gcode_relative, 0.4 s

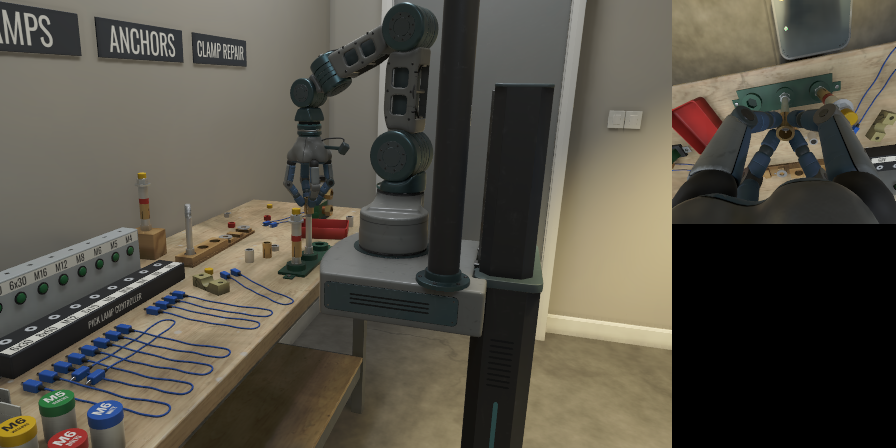R 322 -220 164, 0 0 -100, 82 57 -1, 18, tips 0 -16 158, 19 0 157, 0 21 158, -19 0 157. Base. Camera -147 1024 452, 29 -92 -26, -95 -31 1

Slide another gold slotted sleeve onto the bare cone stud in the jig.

G91 G1 X0.1 Y-0.2 Z-68.4 A0.0 B0.0 C0.0 S3.4
